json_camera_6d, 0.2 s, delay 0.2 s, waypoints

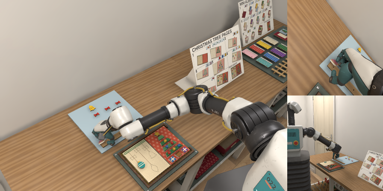R -171 206 1177, 5 77 64, -84 -31 44, 19, tips 17 23 106, 17 70 107, 6 44 75, -10 40 66, -22 39 60. Base. Camera 1008, 9 -70 -71
{"arm": {"position": [-0.171, 0.206, 1.177], "rotation": [-0.540, 0.559, -0.629, -0.840, -0.314, 0.443], "gripper": 0.019, "thumb": [0.017, 0.023, 0.106], "index": [0.017, 0.070, 0.107], "middle": [0.006, 0.044, 0.075], "ring": [-0.010, 0.040, 0.066], "little": [-0.022, 0.039, 0.060]}, "base": [0.000, 0.000, 0.000]}

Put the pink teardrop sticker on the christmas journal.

{"arm": {"position": [-0.174, 0.204, 1.180], "rotation": [-0.540, 0.561, -0.628, -0.840, -0.316, 0.441], "gripper": 0.019, "thumb": [0.017, 0.024, 0.106], "index": [0.017, 0.071, 0.108], "middle": [0.006, 0.044, 0.075], "ring": [-0.010, 0.040, 0.066], "little": [-0.021, 0.039, 0.059]}, "base": [0.000, 0.000, 0.000]}
